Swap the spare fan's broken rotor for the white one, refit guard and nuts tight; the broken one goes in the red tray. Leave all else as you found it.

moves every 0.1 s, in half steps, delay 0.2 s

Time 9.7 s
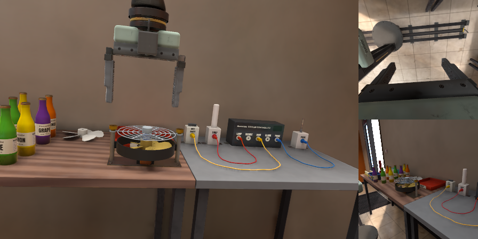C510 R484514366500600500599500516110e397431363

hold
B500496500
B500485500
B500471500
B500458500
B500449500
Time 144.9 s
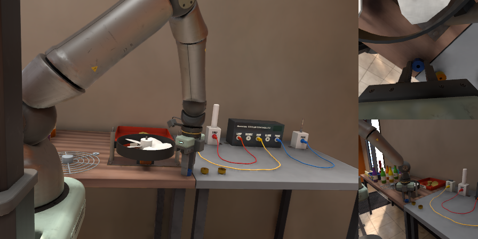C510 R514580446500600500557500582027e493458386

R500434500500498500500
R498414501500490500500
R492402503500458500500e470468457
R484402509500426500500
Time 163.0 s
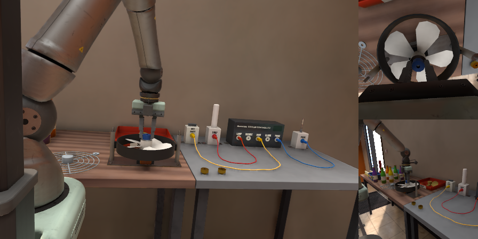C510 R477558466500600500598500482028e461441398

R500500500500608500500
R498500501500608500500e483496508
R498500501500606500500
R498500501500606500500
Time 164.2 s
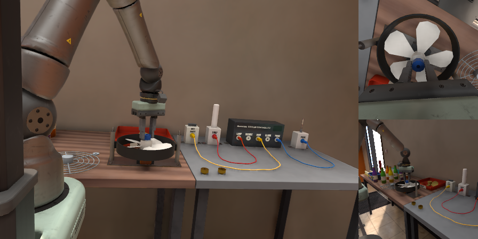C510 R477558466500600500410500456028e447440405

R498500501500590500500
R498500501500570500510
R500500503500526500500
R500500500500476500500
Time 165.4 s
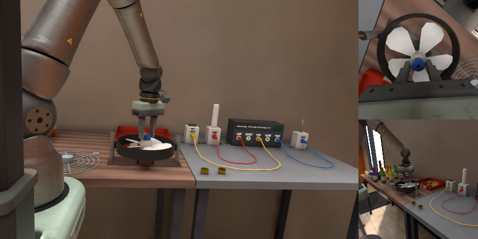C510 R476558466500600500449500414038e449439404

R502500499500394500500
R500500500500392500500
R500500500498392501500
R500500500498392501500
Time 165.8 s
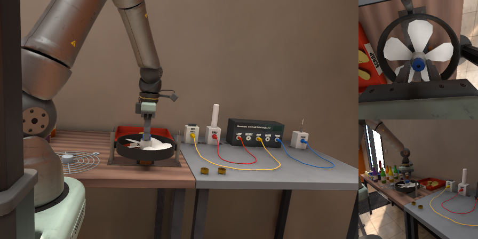C510 R477558466500600500519500402038e453440402

R500500500500392500500e528504487
R500500500500392500500
R500500500500394500500
R500500500500394500500
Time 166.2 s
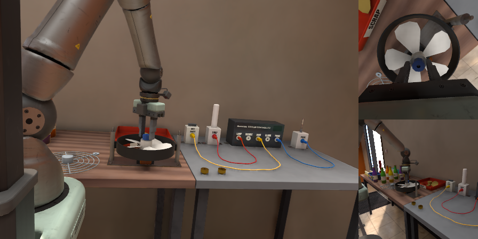C510 R477558466500600500591500458038e460441399

R499502498500392500500
R500502500500392500500e534510485
R500500500500394500500
R502500499500394500500
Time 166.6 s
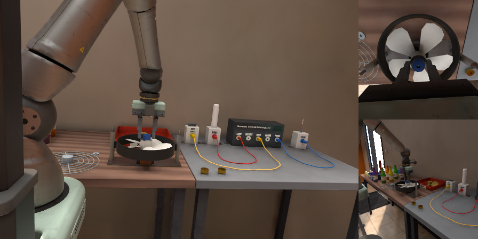C510 R476558466500600500592500539038e466443397

R500500500500392500500
R500500500500392500500e541516484
R501500502501394502500
R500500500500392500500
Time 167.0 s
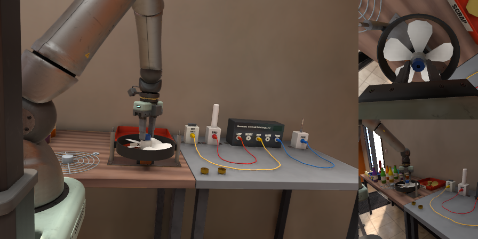C510 R476558466500600500533500594038e474446394

R500500500500392500500
R500500500500394500500
R500500500500394500500e546530485
R497500500500394500500
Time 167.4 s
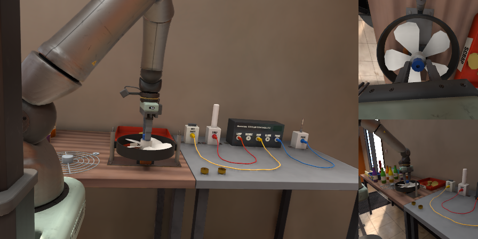C510 R477558466500600500462500593038e481449391

R500502500500408500500
R500502500500428500500
R500500500500460500500
hold
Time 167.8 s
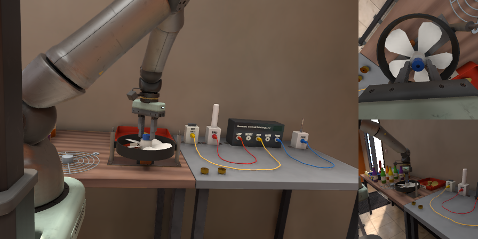C510 R476558466500600500407500537038e491457388

hold
R500500500500516500462
R500500500500538500500
R500500500500568500500
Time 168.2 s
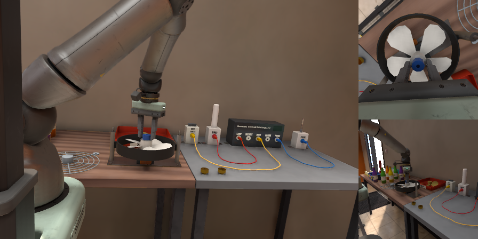C510 R477558466500600500406500533037e492457388

R500500500500594500500e467476510
R498500501500604500500
R498500501500606500500
R498500501500606500500
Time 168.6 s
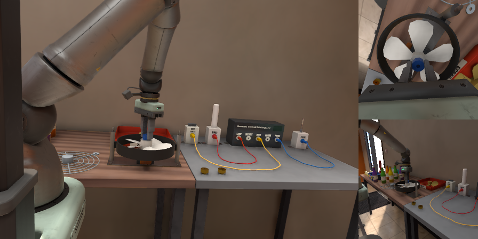C510 R477558466500600500440500580027e486453389

R498500501500606500500
R498500501500608500500
R498500501500606500500
R498500501500606500500e468486511
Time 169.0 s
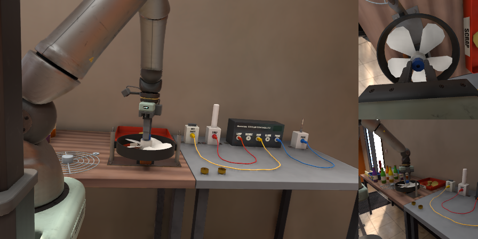C510 R477558466500600500528500596027e474446394

R498500501500606500500
R498500501500606500500
R498500501500606500500
R498500501500606500500
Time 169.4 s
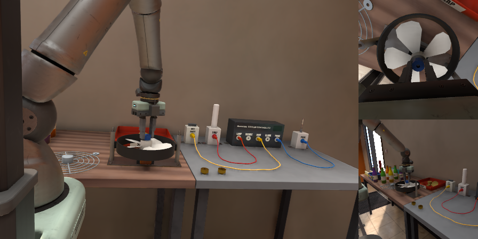C510 R477558466500600500589500545027e467443396

R498500501500606500500e477494510
R498500501500606500500
R498500501500606500500
R498500501500606500500
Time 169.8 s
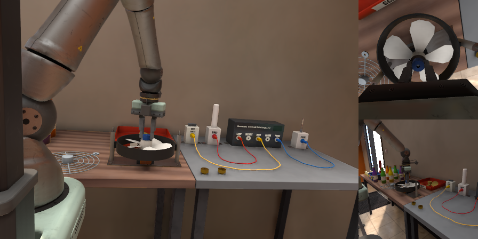C510 R477558466500600500594500465027e461441399

R498500501500606500500
R498500501500606500500
R500500500500608500500
R500500500500606500500e486498508
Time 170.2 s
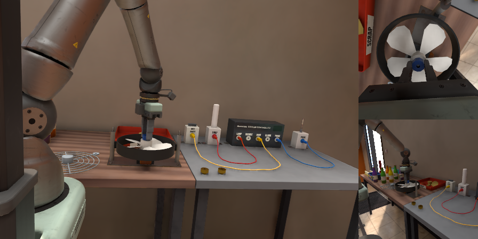C510 R477558466500600500538500407027e455440402

R500500500500606500500
R500500500500606500500
R500500500500606500500
R500500500500606500500
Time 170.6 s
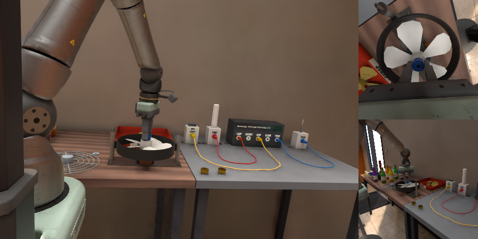C510 R477558466500600500457500409027e450440404

R500500500500606500500
R500500500500606500500
R500500500500604500500e488502507
R500500500500592500500
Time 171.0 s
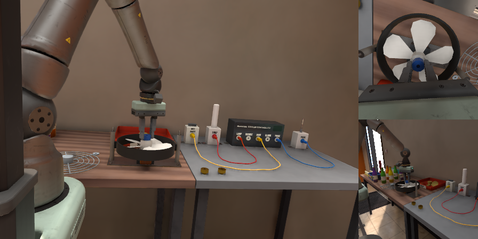C510 R477558466500600500405500470027e445439406

R500500500500570500511
R498500501500524500500
R500500500500478500500
R502500499500438500500
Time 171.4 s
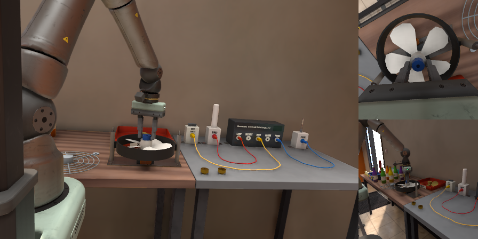C510 R476558466500600500402500518038e443440407

R500500500500412500500
R500500500500402500500
R500500500500398500500
R500500500500398500500e524500489
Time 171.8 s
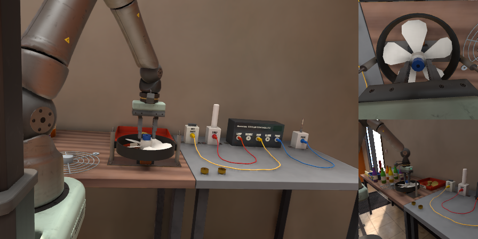C510 R476558466500600500409500459038e446440406

R500500500500400500500
R502500499500400500500
R500500500500398500500
R500500500500398500500
